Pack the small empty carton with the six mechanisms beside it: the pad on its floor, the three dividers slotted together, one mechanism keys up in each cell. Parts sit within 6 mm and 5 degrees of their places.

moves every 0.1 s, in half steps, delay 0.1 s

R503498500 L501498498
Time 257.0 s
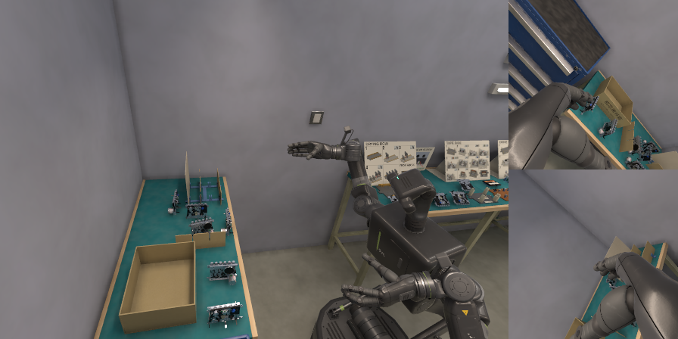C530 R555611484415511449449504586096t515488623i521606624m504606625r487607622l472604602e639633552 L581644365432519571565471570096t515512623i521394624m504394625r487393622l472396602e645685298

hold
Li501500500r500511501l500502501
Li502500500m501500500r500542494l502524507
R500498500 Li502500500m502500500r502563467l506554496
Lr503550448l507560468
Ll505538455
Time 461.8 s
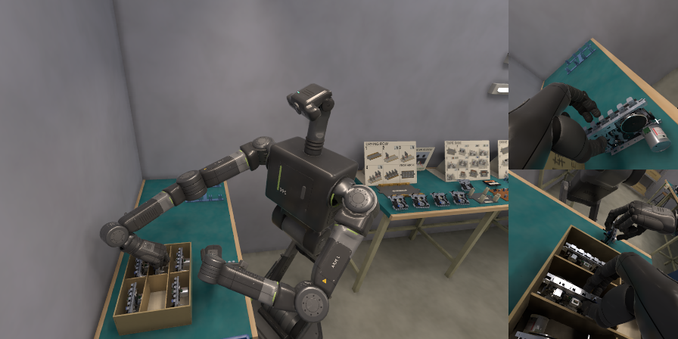C530 R425704412499599513599500513009t515534624i524557626m506558625r490543556l478542551e452640452 L478706416497597525513525404027t515473624i523432625m506431625r490460566l478461559e554672361

R502500501 Lt500496500i500504500m500504500
Lt500496500i500504500m500504500
Lt500496500i500504500m500504500
Lt500496500i500504500m500504500
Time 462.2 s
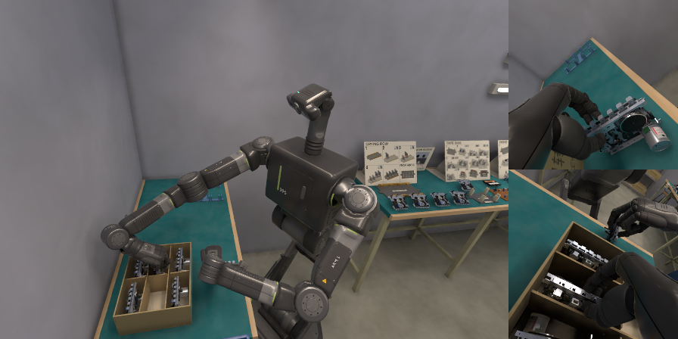C530 R424705412498599513599500513009t515534624i524557626m506558625r490543556l478542551e452640451 L478706416497597525513525404017t515468624i523437625m506436625r490460566l478461559e554672362

Lt500496500i500504500m500504500
R504498501t501515495i499492497m500493497 Lt500501500i500505500m500499500
Rt500504499i500498499m500498499 Lt500498499i500501500m500501499
Rt500499500i500501500m500501500 Lt501488497i499504499m500505498r500500499l501500499
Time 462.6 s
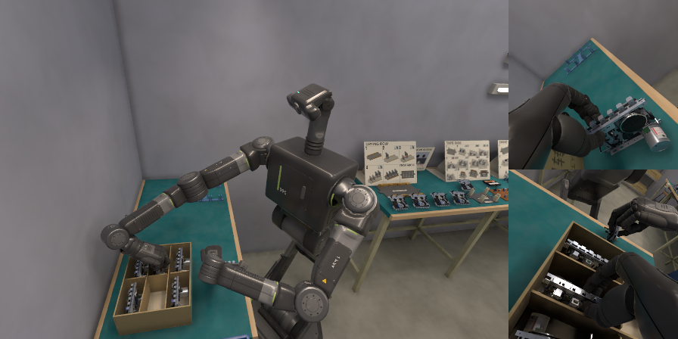C530 R424705412498599513599500513009t515533624i524557626m506558625r490543556l478542551e452640451 L478706416497597525513525404014t515468625i524440626m506438625r490460566l478461559e554672362

Rt500499500i499502500m500501500 Lt502479493i499507497m499510497r500500497l501500497
Rt500499500i499502500m500502500 Lt502475490i498511496m499513495
Rt500498500i500502500m500503500 Lm499514494r500500497l501500497
Ri500502500 Li498512495r500500497l501500498
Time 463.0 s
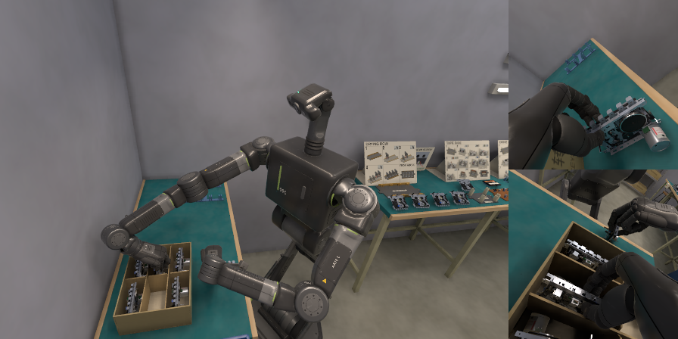C530 R425705412498599513599500513013t515531624i523559626m506560625r490543556l478542551e452640451 L478706416497597525513525404010t515464624i523440625m506437626r490460563l479461557e554672362

Rt500498500 Lm499515493l500500498
Lr500500497l500500498
hold
Lt503477491r500499497l500499498
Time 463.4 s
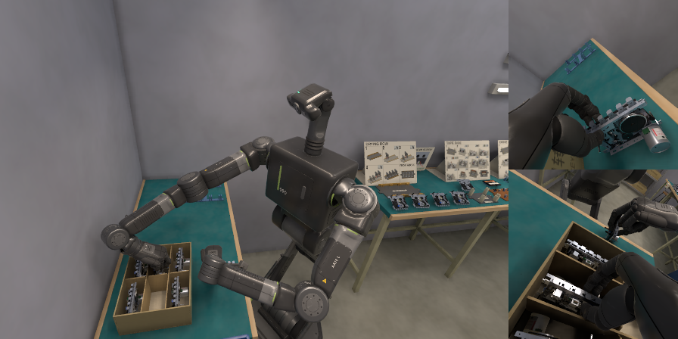C530 R425705412498599513599500513017t515530624i523561626m506562626r490543556l478542551e452640451 L478706416497597525513525404010t515465624i523441625m505438626r491460559l479461554e554672362

R503496502
R502492501t499499500
R502486501 Lr499499499l500499499
R503478500t500501500i500502500r500500503l500499503
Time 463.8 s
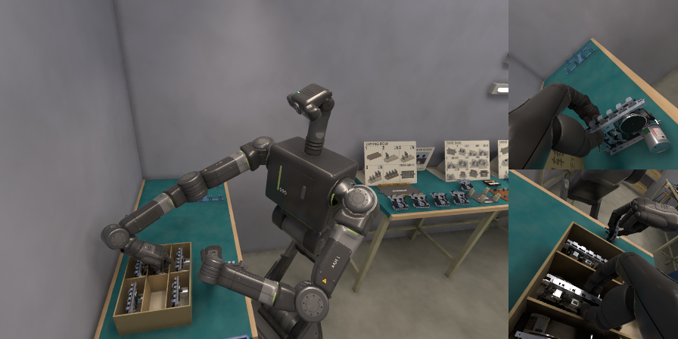C530 R424704412498599513599500513017t515529624i523561626m506562626r490543556l478542551e452640452 L478706416497597525513525404010t515465624i523441625m505438626r491459557l479460552e554672362

R504472501t500502500r500498506
R504464501i500501500r500496505l501497504 Li498511496r500499499l500499499
R503454502r500498505l501499504
R503448502t500501500r500501503l500500503
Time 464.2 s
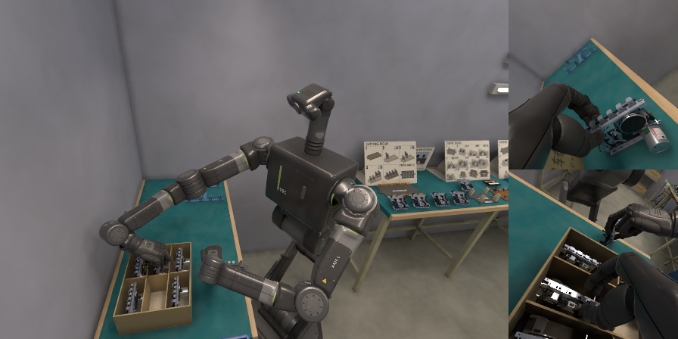C530 R425698412498599514599500513017t515531624i523563626m506562626r490540561l479539555e449639455 L478706416497597525513525404010t515465624i523441625m505438626r490458556l478458551e554672362

R503454500r500501503l500500503e489478511
R503468500r500500502e492480504
R503484500
Rr500499501l501500501
